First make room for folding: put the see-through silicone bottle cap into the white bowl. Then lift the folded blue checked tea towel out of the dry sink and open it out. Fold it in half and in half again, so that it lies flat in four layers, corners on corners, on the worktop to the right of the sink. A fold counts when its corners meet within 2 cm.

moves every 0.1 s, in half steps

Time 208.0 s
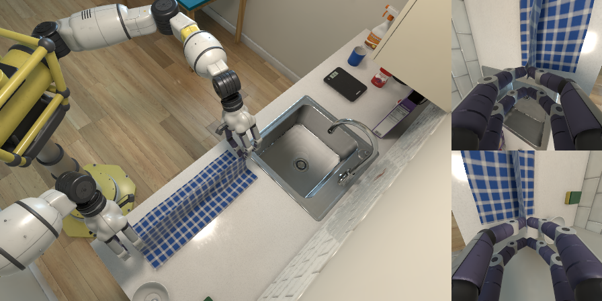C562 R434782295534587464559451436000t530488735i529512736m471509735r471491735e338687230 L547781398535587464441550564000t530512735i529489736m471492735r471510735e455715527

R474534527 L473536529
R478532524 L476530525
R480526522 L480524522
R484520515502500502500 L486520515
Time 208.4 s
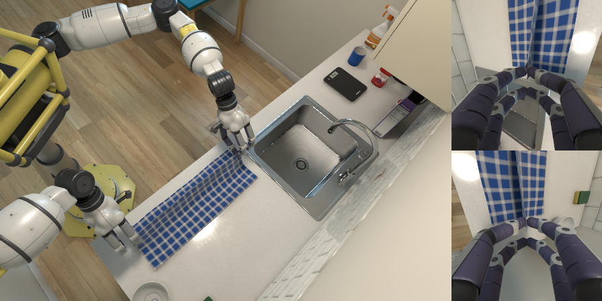C562 R430788300534587464559451436000t530488735i529512736m471509735r471491735e341688232 L542787403534587464441550564000t530512735i529489736m471492735r471510735e453718535

R492512510 L492516510503500504500
R497506505 L495506505
hold
L500500500
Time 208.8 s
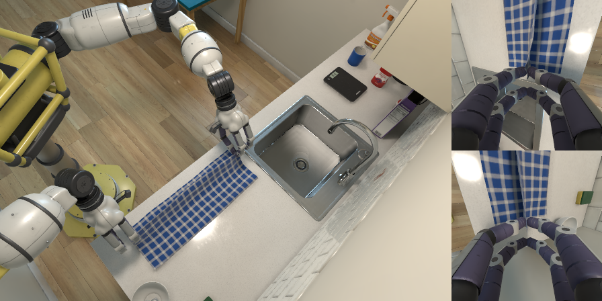C562 R429789301533588465559452436000t530488735i529512736m471509735r471491735e342689232 L541789405533587464441549564000t530512735i529489736m471492735r471510735e453718536

hold
hold
hold
hold
hold
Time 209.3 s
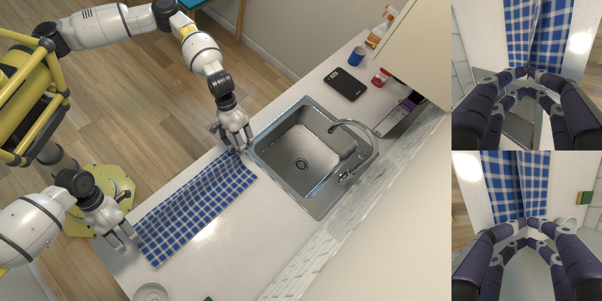C562 R429789301533588465559452436000t530488735i529512736m471509735r471491735e342689232 L541789404533588465440548564000t530512735i529489736m471492735r471510735e453718535

hold
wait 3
R496504503 L498504502
R493512505498500498500 L493510507
R488520512 L488520512498500498500e494504523
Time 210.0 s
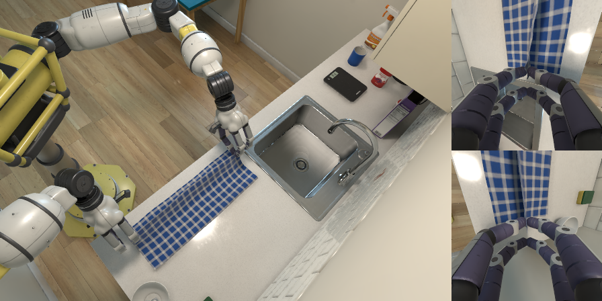C562 R428791301533587464559451436000t530488735i529512736m471509735r471491735e342689232 L540790405533588465440548564000t530512735i529489736m471492735r471510735e453719536

R485528517 L485528517
R483530519498500498500e518502511 L483532519498500498500
R483532517e518504511 L485532517498502498500
R487528517e518506509 L484530515
